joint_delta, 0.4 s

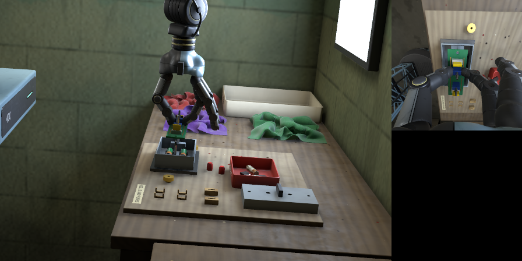R joints -36 30 3 116 -3 33 47, 512 365 928, 1 1 -100, 99 -10 1, 13, tips 0 -19 175, 30 95 177, 0 18 177, -30 94 177. Torso joints 517. Camera 444 -1261 1326, 7 96 -26, 100 -5 7

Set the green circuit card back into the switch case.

R488507491497488500508487t500521490i500501499m500468484r500500500
